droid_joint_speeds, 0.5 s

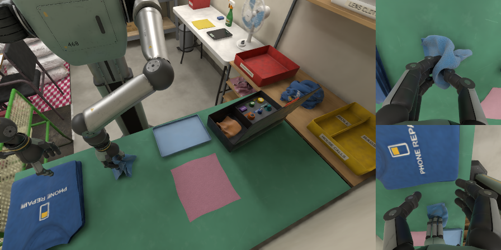R joints 93 61 -109 124 -75 -9 -29, 404 -295 178, 0 0 -100, -100 0 0, 70, tips 0 -45 145, 23 42 147, 0 43 147, -23 43 147. L joints 77 -2 -107 83 -71 -11 88, 432 -75 77, 0 -1 -100, -5 100 -1, 1, tips 0 10 146, 23 -1 146, 0 -9 148, -23 -1 145. Torso joints 834. Base. Camera 863 120 820, -55 21 -81, 36 93 0

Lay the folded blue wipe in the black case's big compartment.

[0.00, 0.00, 0.00, 0.00, 0.00, 0.00, 0.00, 0.44, 0.000, 0.000, 0.000, 0.000, 0.000, 0.000, 0.000, 0.000, 0.000, 0.000, 0.000, 0.000, 0.03, 0.00, 0.00, 0.02, -0.01, 0.02, 0.02, 1.00, 0.000, 0.000, 0.000, 0.000, 0.000, 0.000, 0.000, 0.000, 0.000, 0.000, 0.000, 0.000, 0.000, 0.000, 0.000, 0.000]
